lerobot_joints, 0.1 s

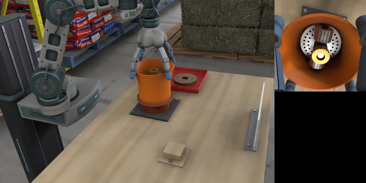R joints 59 -88 15 80 -2 85 65, 486 50 180, 0 0 -100, 82 -57 0, 160, tips 0 -93 158, 93 0 158, 0 92 158, -93 0 158. Torso joints 553. Base. Camera 826 -833 605, -37 79 -48, 92 38 -8
{"j1.pos": 58.7, "j2.pos": -87.7, "j3.pos": 14.6, "j4.pos": 80.1, "j5.pos": -1.8, "j6.pos": 85.2, "j7.pos": 65.4, "grip.pos": 100, "thumb_x.pos": 0.0, "thumb_y.pos": -93.5, "thumb_z.pos": 157.8, "index_x.pos": 92.7, "index_y.pos": 0.0, "index_z.pos": 157.9, "middle_x.pos": 0.0, "middle_y.pos": 92.1, "middle_z.pos": 158.1, "ring_x.pos": -92.7, "ring_y.pos": 0.0, "ring_z.pos": 157.9, "t1.pos": 552.6, "forward.pos": 0.0, "left.pos": 0.0, "turn_left.pos": 0.0}

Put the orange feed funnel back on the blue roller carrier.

{"j1.pos": 58.7, "j2.pos": -87.6, "j3.pos": 14.6, "j4.pos": 80.1, "j5.pos": -2.2, "j6.pos": 85.1, "j7.pos": 65.7, "grip.pos": 100, "thumb_x.pos": 0.0, "thumb_y.pos": -93.8, "thumb_z.pos": 157.6, "index_x.pos": 94.4, "index_y.pos": 0.0, "index_z.pos": 157.9, "middle_x.pos": 0.0, "middle_y.pos": 92.7, "middle_z.pos": 157.8, "ring_x.pos": -93.6, "ring_y.pos": 0.0, "ring_z.pos": 157.7, "t1.pos": 552.6, "forward.pos": 0.0, "left.pos": 0.0, "turn_left.pos": 0.0}
